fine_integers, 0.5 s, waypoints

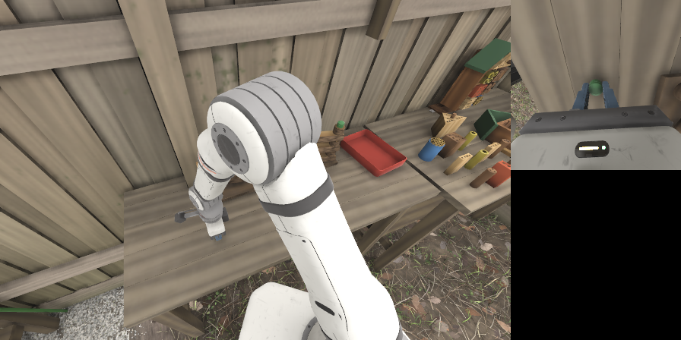R 282 386 31, 0 0 -100, 79 61 0, 25. Base. Head 16 48. Camera 0 172 713, 64 18 -74, 27 -96 0
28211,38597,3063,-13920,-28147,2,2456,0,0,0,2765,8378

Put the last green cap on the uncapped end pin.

33937,41847,17705,-13920,-28140,-18,1300,6,0,0,2742,8380
